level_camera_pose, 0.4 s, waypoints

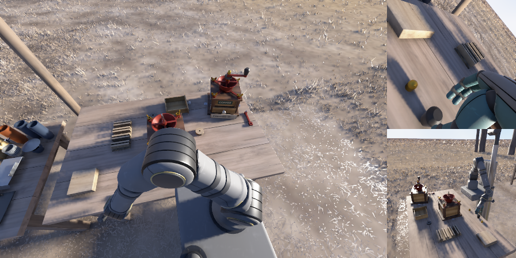R -282 681 159, 0 100 0, -44 0 90, 44, tips 12 11 105, 17 67 105, 3 67 105. Base. Head -11 54. Camera 1525, 0 81 58, 100 0 0
R429670290500600500456500590044t500500500i500500500m500500500 B500500500 E500500

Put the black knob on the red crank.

R429672290499600500455500589044t500499500i500501500 E500499
